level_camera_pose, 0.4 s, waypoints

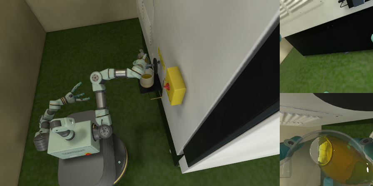R -31 981 890, 19 46 87, -39 85 -36, 85, tips 0 -47 146, 38 26 147, -49 33 147. L -544 1151 717, 78 22 59, 61 -1 -79, 142, tips 0 82 147, 71 -41 147, -71 -41 147. Camera 1937, -5 86 51, 100 6 0
R492745473519546587461585464085t500500500i500500500m500500500 L364788429578522559561499421142t500500500i500500500m500500500

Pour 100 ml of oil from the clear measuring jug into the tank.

R492744472518541589459586469071t501516498i465485488m536483492
